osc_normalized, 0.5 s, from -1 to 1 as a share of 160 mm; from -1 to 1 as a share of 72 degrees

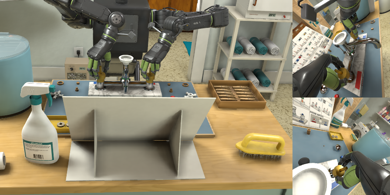R 492 -96 100, 1 0 -100, 67 -74 1, 32, tips 14 23 124, 24 70 125, 6 69 125, -10 42 56, -22 41 51. L 492 107 100, 0 -1 -100, -68 74 -1, 32, tips 16 -23 124, 24 -69 125, 6 -70 125, -10 -42 56, -22 -42 51. Base. Camera 1774 -72 744, -86 11 -50, 9 99 7

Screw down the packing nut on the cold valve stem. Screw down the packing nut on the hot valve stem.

[-0.002, 0.005, 0.002, -0.003, 0.005, 0.522, 0.16, -0.006, -0.062, 0.007, -0.001, 0.045, 0.006, 0.000, 0.039, 0.007, 0.000, 0.000, 0.000, 0.000, 0.000, 0.000, -0.004, 0.008, -0.005, -0.001, 0.003, 0.520, 0.16, 0.002, 0.064, 0.007, 0.003, -0.046, 0.005, 0.004, -0.045, 0.007, 0.000, 0.000, 0.000, 0.000, 0.000, 0.000, 0.000, 0.000, 0.000]
